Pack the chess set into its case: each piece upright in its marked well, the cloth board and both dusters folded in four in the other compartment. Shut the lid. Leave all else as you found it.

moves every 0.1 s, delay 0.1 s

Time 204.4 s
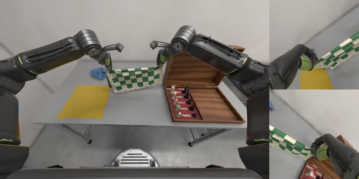C549 R538580368500600504492496600000t517544622i523558624m505555623r490543556l478542551e602549299 L462580360500600504508504400000t516455622i523446624m505447623r490457556l478459551e395545300 E500549

R503512489503498500500 L504513485503498500500
R504512488503498501500 L503513485503499500500
R504512488503499501500 L503512485503499501500
R503512488503499500500 L503512485503499501500
R503513488503499500500e509503491 L503512485503499500500
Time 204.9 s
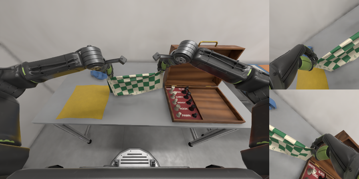C549 R539587362499599510489490599000t517544622i523558624m505555623r490543556l478542551e608554294 L464587353499599510511510401000t516455622i523446624m505447623r490457556l478459551e394549299 E500549

R503513488503499500500e510505490 L503513486503499500500e498504500
R503512488503499500500e508507491 L503513486
R503513488503499501500 L503513485503500501500
R503514487503500501500 L503514485503499501500
R502514487503500500500 L502513486503499500500
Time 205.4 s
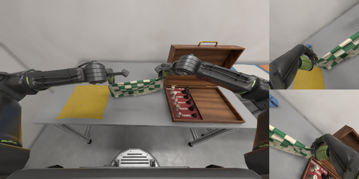C549 R541595356498599516488484598000t517544622i524558624m505555623r490543556l478542551e613557289 L465595346498599515512516402000t516455622i523446624m505447623r490457556l478459551e393553299 E500549

R501513488503499500500 L501513486503500500500
R500514488503499500500 L500514486503500501500
R500514487503500500500 L500515486503500501500
R501514487504500501500 L501514486504500500500
R501514487504500501500 L501513487504499500500
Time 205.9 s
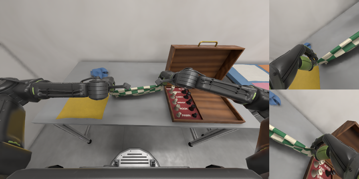C549 R541602350497598522487478597000t517544622i523558624m505555623r490543556l478542551e616562284 L466603339497598522512522403000t516455622i523446624m505447623r490457556l478459551e393558298 E500549

R501511489 L500511489
R501508493502500500500 L500508492502500500500
R500504496
hold
L500499499
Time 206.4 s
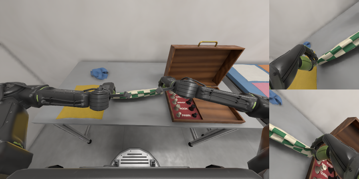C549 R541607347497597525487475596000t517544622i523558624m505555623r490543556l478542551e617565282 L466607336497597525513525404000t516455622i523446624m505447623r490457556l478459551e393561298 E500549

hold
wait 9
R500502497 L499502497
R500505494 L499505494e501500500
R500509490501500500500 L499509490501500501500
R500511488 L500511488
